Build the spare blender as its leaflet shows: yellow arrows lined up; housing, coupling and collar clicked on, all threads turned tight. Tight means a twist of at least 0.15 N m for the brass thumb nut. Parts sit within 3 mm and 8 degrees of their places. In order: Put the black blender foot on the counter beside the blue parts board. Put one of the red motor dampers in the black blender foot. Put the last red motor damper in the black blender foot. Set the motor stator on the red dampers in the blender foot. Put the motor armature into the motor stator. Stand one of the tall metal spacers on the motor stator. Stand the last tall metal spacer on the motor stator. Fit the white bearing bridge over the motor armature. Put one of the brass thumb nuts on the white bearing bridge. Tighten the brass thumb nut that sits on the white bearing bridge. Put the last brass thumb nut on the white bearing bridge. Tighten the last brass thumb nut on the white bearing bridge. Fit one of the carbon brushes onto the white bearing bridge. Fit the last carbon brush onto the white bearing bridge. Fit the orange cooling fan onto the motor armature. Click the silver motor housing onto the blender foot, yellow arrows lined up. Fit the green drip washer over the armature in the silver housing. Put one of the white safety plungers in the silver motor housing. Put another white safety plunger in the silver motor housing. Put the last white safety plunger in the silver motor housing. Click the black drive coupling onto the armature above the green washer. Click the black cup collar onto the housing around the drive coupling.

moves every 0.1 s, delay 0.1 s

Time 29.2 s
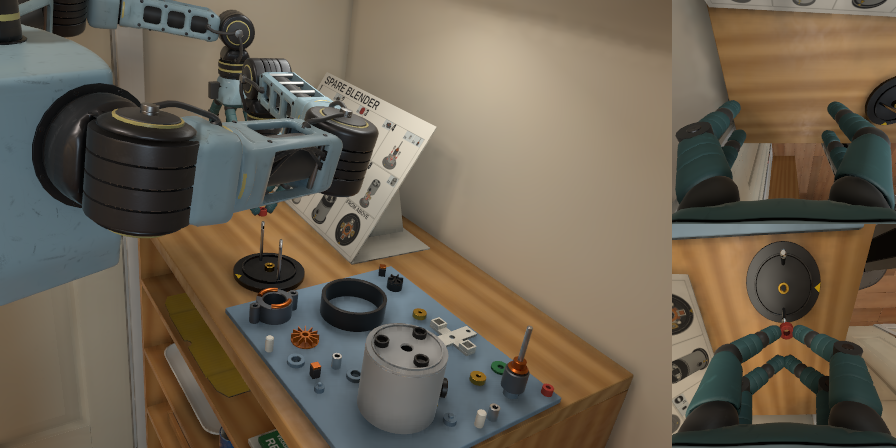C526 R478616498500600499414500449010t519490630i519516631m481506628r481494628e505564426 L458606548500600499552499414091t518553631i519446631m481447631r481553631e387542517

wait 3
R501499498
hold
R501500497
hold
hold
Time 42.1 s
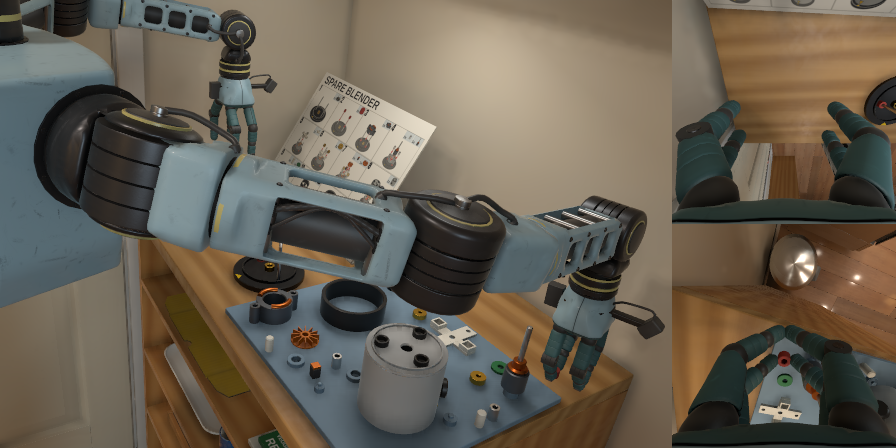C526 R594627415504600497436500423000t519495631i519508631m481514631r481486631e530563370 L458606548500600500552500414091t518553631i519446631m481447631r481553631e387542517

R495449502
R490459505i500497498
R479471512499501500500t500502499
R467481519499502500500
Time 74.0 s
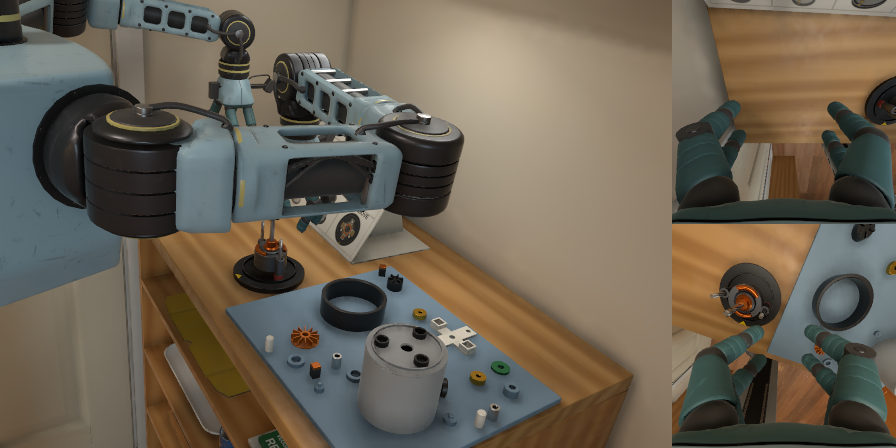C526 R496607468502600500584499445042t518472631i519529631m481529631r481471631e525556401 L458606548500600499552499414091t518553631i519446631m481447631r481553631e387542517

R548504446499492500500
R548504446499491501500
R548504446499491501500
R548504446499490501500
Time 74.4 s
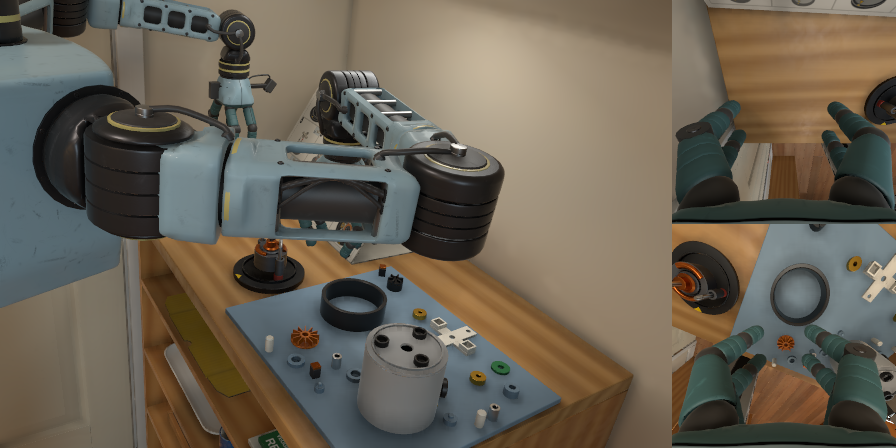C526 R512608452501600501588499453042t518472631i519529631m481529631r481471631e530557380 L458606548500600499552499414091t518553631i519446631m481447631r481553631e387542517

R548504446499490500500
R548504446499490500500
R548504446499490500500
R547503447499490500500
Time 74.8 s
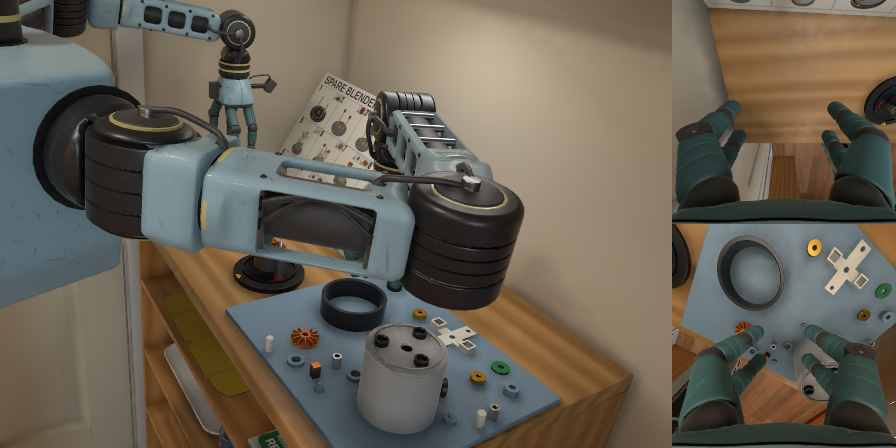C526 R529610436500600501593500463042t518472631i519529631m481529631r481471631e529557360 L458606548500600499552499414091t518553631i519446631m481447631r481553631e387542517

R547503447499491500500
R547503447499491500500
R547504447500492500500
R547505447500492500500
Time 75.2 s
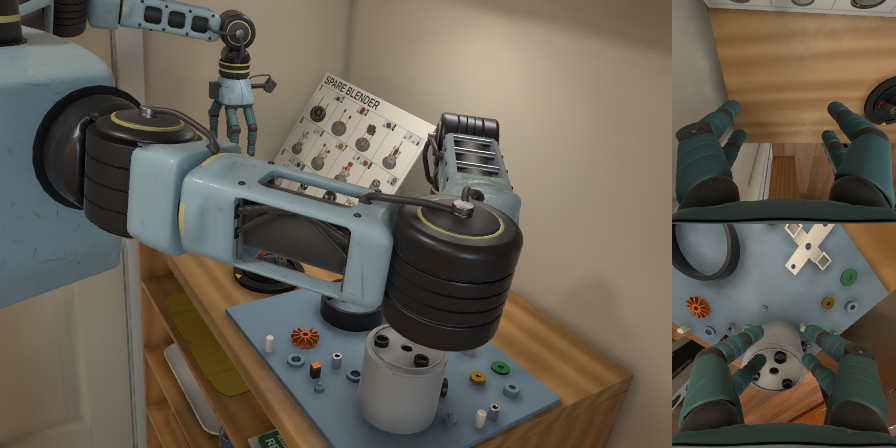C526 R547611417500600501597501475042t518472631i519529631m481529631r481471631e524556344 L458606548500600500552499414091t518553631i519446631m481447631r481553631e387542517

R544507450500493499500
R540508455499494499500
R532513464499496499500
R523520473499497499500
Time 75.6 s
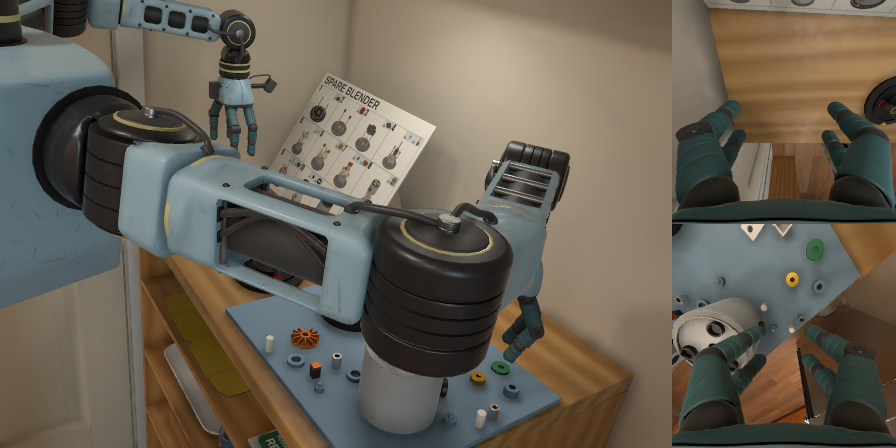C526 R560613404499600501598501481042t518472631i519529631m481529631r481471631e521556338 L458606548500600500552500414091t518553631i519446631m481447631r481553631e387542517

R514530484
R507539491
R502540496
R499535499
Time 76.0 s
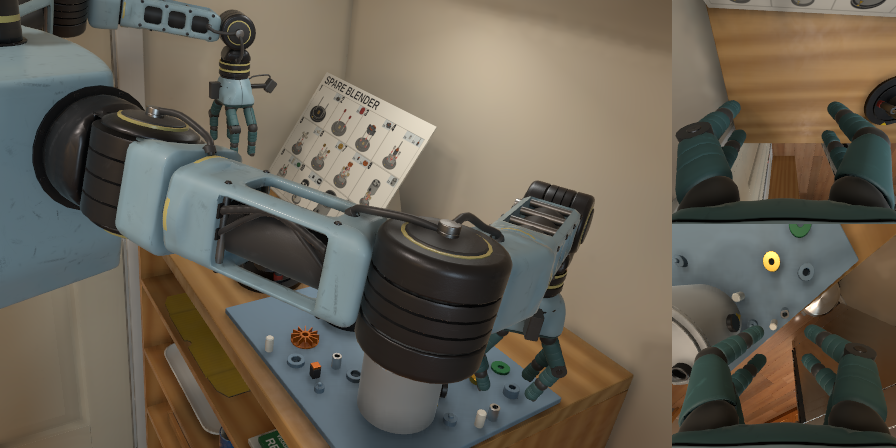C526 R566625399500600500599500483042t518471631i519529631m481529631r481471631e520558338 L458606548500600500552500414091t518553631i519446631m481447631r481553631e388542517

R498524500
R498513500
hold
hold
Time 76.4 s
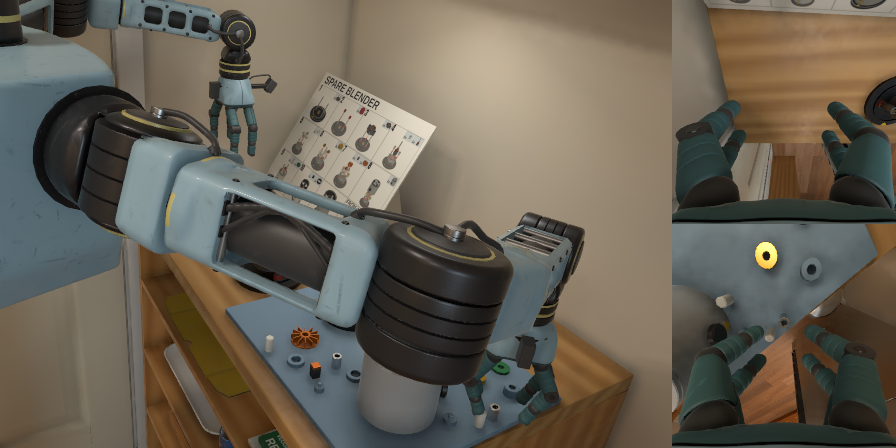C526 R566632399500600500599500483042t518471631i519529631m481529631r481471631e521559339 L458606548500600500551500414091t518553631i519446631m481447631r481553631e388542517

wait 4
R498499501
hold
hold
hold
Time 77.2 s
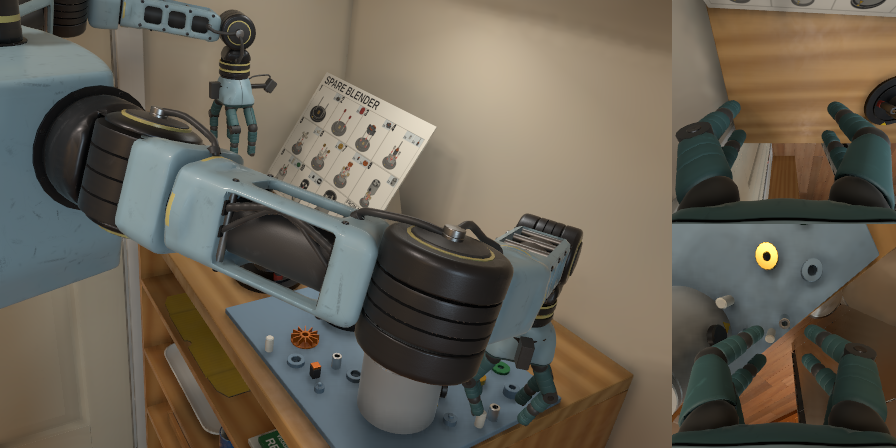C526 R566632399500600500599500483042t518471631i519529631m481529631r481471631e521559339 L458606548500600500552500414091t518553631i519446631m481447631r481553631e388542517

R498500500t500501500i500498500m500498500r500501500
R499508500t500505500i500495500m500495500r500505500
R499516499e504500505
R499519499t500505500i500494500m500495500r500505500
R499516499t500505500i500494500m500495500r500505500
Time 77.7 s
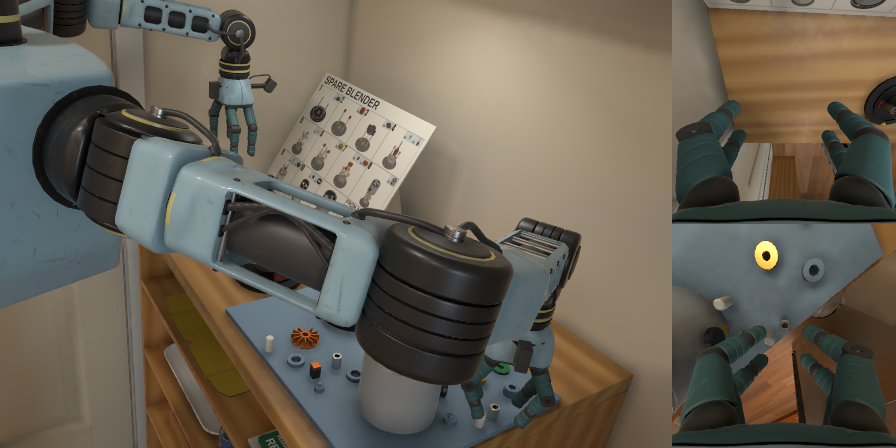C526 R566635399500600500599500483033t518476631i519525631m481525631r481475631e521559340 L458606548500600500552500414091t518553631i519446631m481447631r481553631e388542517

R499510500t500505500i500494500m500495500r500505500
Rt500505500i500494500m500495500r500505500
Rt500505500i500494500m500495500r500505500
Rt500505500i500494500m500495500r500505500
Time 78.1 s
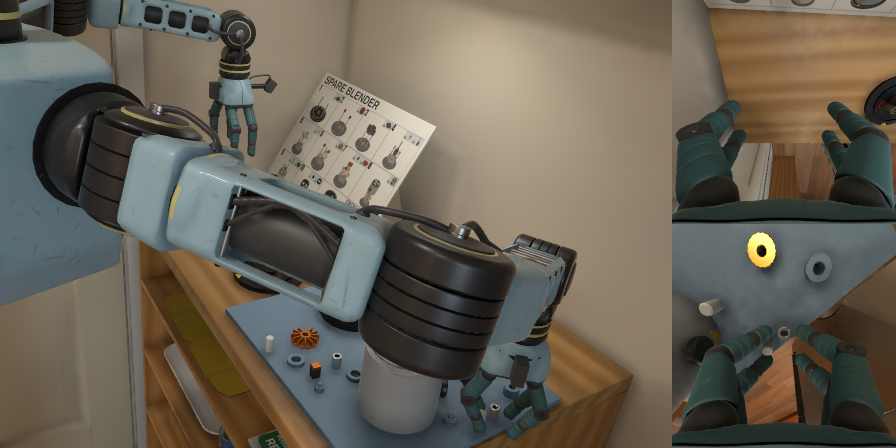C526 R566639399500600500599500483022t518481631i519519631m481520631r481480631e522559340 L458606548500600500552500414091t518553631i519446631m481447631r481553631e388542517

Rt500505500i500494500m500495500r500505500
Rt500505500i500494500m500495500r500505500
Rt500505500i500494500m500495500r500505500
Rt501500500i500499500m500495500r500505500
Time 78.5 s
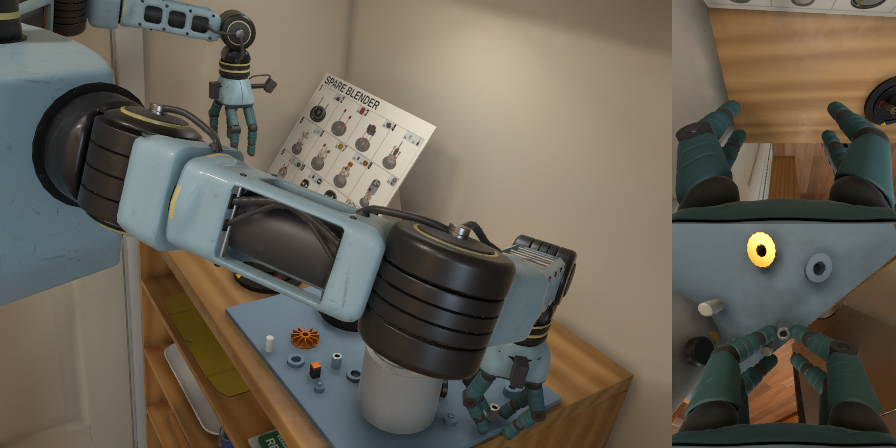C526 R566639399500600500599500483011t518486631i519514632m481514631r481485631e522559341 L458606548500600500552500414091t518553631i519446631m481447631r481553631e388542517

Ri500500499m500495500r500505500
Rm500495500r500505500
Rm500495500r500505500
Rt500502499i500497499m500499499r500501499
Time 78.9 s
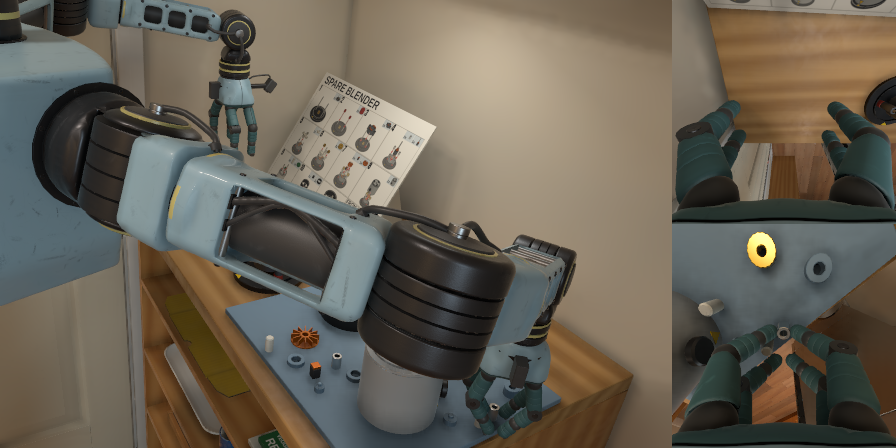C526 R566639399500600500599500483012t519486632i519514632m481508631r481492631e522559340 L458606548500600500552500414091t518553631i519446631m481447631r481553631e388542517

Rt499507498i500490497m500493497r500506497
Rt499511495i500484493m500487493r500513493
Rt500513494i500481491m500484491r500516491
Rt500512495
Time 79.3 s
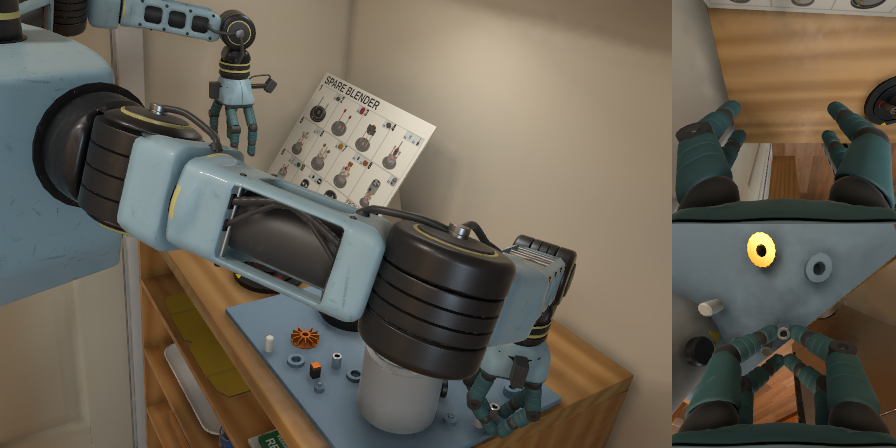C526 R566639399500600500599500483009t518488631i519513631m481506630r481494630e522559340 L458606548500600500551500414091t518553631i519446631m481447631r481553631e388542517

Ri500481491r500515492
hold
hold
R498488500
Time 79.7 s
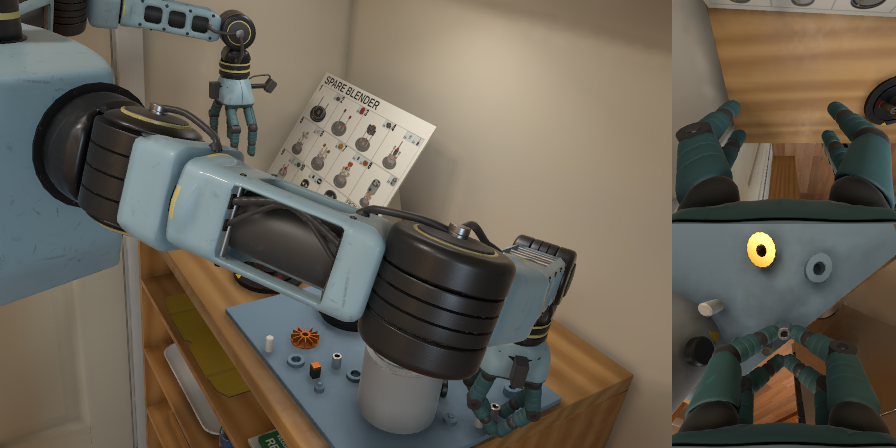C526 R566639399500600500599500483008t519488630i519512631m481505630r481494630e522559340 L458606548500600500552500414091t518553631i519446631m481447631r481553631e388542517

R498476500
R498459500
R498448500
R497447501
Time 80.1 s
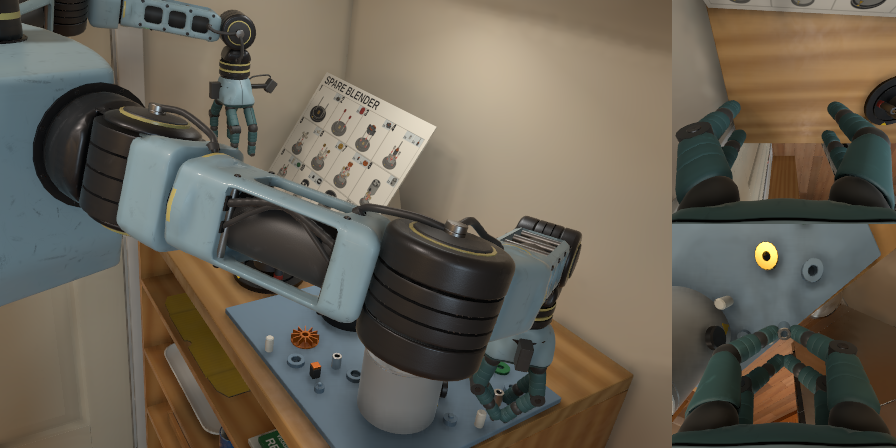C526 R566630399501600500599499483008t518488630i519512631m481505630r481494630e521558339 L458606548500600500552500414091t518553631i519446631m481447631r481553631e388542517

R495452504
R486462512
R477471523
R465481535500501501500
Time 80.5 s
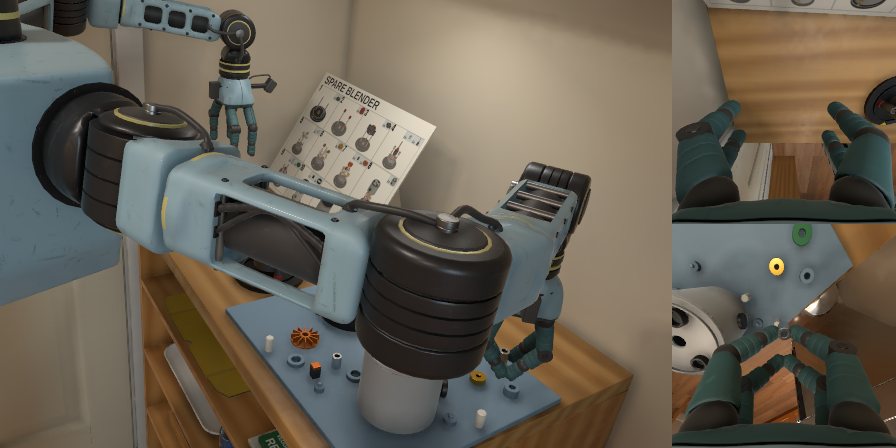C526 R562615402501600500599499483008t518488630i519512631m481505630r481494630e520555337 L458606548500600500552500414091t518553631i519446631m481447631r481553631e388542517

R456488545
R450494551
R447497553500501500500e516502528
R446499554500502500500e518500534
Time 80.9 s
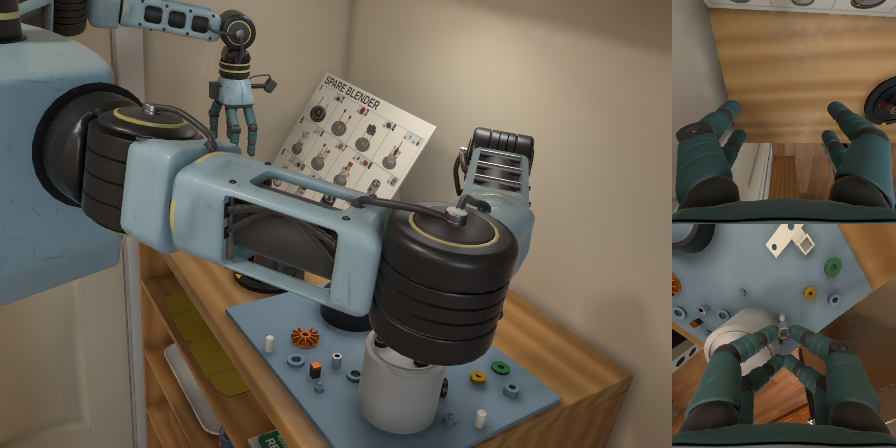C526 R547612417500600500598500482008t518488630i519512631m481505630r481494630e524556344 L458606548500600500552500414091t518553631i519446631m481447631r481553631e388542517

R446499554e517502540
R446500554500502501500e517504545
R446501554500502501500e516503550
R446501554501502501500
